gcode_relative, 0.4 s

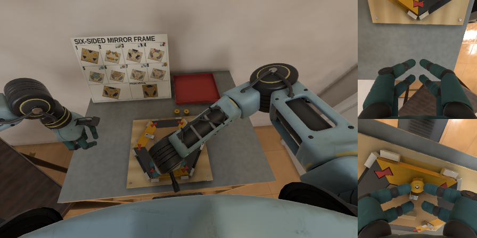R 257 27 37, 14 4 -99, -30 96 0, 18, tips 18 -17 108, 19 17 108, -19 15 107, -19 -14 107. L 341 290 140, 0 0 -100, -100 -1 0, 7, tips 19 12 131, 19 -11 131, -19 -12 131, -19 11 131. Base. Head -5 58. Camera 122 -4 588, 53 -5 -85, -9 -100 0

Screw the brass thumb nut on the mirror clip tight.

T1 G91 G1 X-0.1 Y-0.6 Z3.2 A0.2 B0.2 C-0.5 S24.6
T1 M100 (thumb) 0.0 -5.1 0.9
T1 M100 (index) 0.0 6.7 1.0
T1 M100 (middle) 0.0 3.7 0.0
T1 M100 (ring) 0.0 -3.2 0.1
T2 G91 G1 X0.0 Y0.0 Z0.0 A0.0 B0.0 C0.0 S7.3
